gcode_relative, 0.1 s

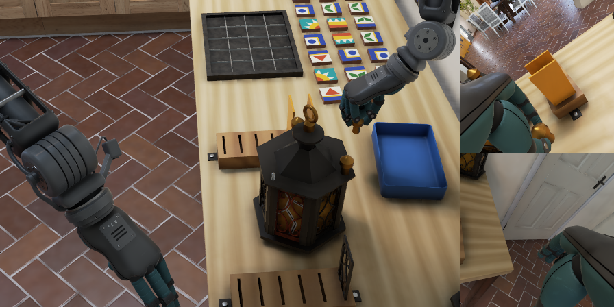R 265 -259 1005, 1 0 -100, 99 17 1, 96, tips 15 -12 123, 21 106 124, 4 106 125, -13 107 122. L 175 332 927, 0 -1 -100, 57 82 -1, 10, tips 16 -30 124, 16 -64 125, 7 -45 63, -10 -43 56. Base. Camera 733 -498 1752, -55 47 -69, 65 76 0

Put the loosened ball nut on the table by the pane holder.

T2 G91 G1 X2.0 Y-8.1 Z-20.7 A-0.1 B0.0 C0.9 S0.0
